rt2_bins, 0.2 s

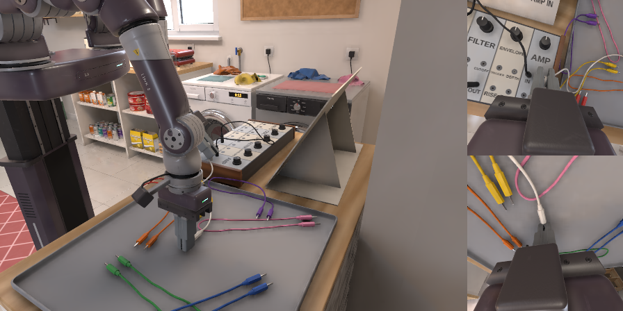R 473 -371 879, -4 -10 -99, 92 -39 0, 2. L 456 -59 935, 64 -19 -75, -28 -96 0, 10. Base. Camera 655 -826 1286, -16 89 -42, 99 16 -3

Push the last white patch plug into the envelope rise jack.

0 128 128 128 128 128 128 255 128 128 127 128 128 128 255 128 128 128
